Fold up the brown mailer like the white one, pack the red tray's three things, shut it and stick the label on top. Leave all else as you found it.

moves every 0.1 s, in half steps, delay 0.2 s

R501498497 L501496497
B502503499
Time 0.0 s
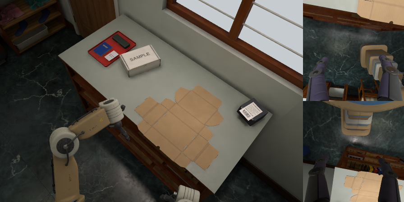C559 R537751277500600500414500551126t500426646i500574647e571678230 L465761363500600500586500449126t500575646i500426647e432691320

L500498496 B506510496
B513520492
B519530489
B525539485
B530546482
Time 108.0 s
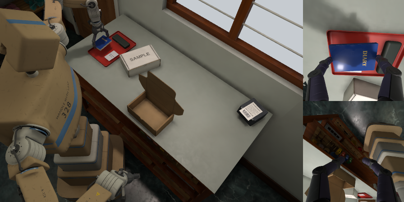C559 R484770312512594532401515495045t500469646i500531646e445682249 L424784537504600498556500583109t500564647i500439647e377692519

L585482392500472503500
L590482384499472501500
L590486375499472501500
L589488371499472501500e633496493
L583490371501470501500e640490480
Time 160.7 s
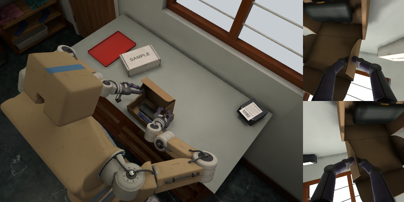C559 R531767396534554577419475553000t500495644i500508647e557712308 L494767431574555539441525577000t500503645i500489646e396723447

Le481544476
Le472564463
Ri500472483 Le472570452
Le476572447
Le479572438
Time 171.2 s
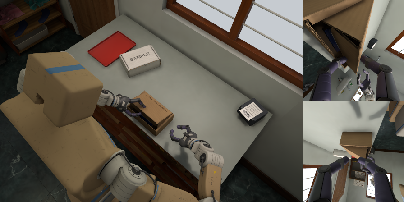C559 R541769371458557571419512442022t500481646i500519647e556715269 L495779403585552500545426550033t500525646i500476646e394730443

L498498489473490541500i500501500
L496500493465490551500
L493504495459492553500
L487512498458494555500i500501500
L486520497460498548500t500502500i500497500
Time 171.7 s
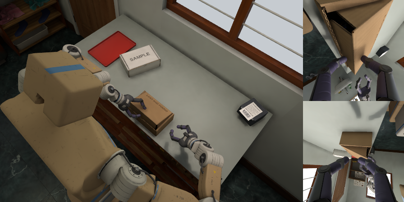C559 R541769371458557571419512442022t500481646i500519647e556715269 L495780401565575489560458568034t500526646i500476646e408718447

L489522497470500533500
L493520498481500520500
L496516498
L497514497
L497512500
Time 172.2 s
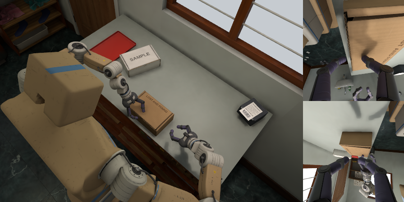C559 R541769371458557571419512443022t500481646i500519647e556715268 L493785400544585471566491574039t500529646i500473646e414715445

L497508500
Lt500499500
L496504498t500499500
L496494498t500498500
L497480500
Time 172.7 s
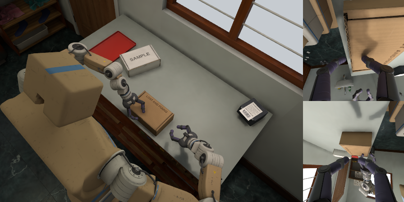C559 R541769371458557571419512442022t500481646i500519647e556715269 L493786400544585471566490574039t500529646i500473646e414715445

R497496500 L496462504
L491448511t500500501
L482434525t500501500
L477430532e481448523
L483454523
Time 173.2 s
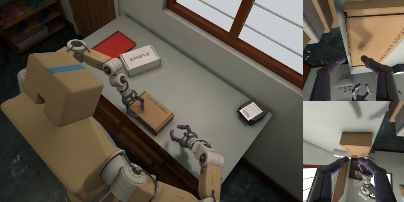C559 R541769371458557571419512442022t500481646i500519647e556715268 L491776403544585471566491574038t500527646i500473646e413709448

hold
hold
L497498500
B500499502
B501493511
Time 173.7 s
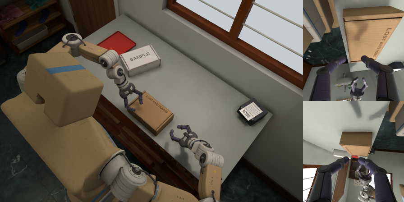C559 R541769371458557571419512442022t500481646i500519647e556715268 L490771406544585471566491574038t500528646i500473646e411705450

B502482527
B503470544
B505460557
B506455565
B506454567
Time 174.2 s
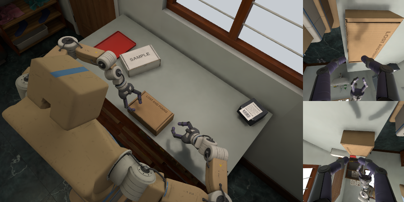C559 R545769377450557566426512434022t500481646i500519647e571715276 L489771405547585476557491581038t500528646i500473646e407705440

B506457564
B505464553
B503474539
B501486520
hold
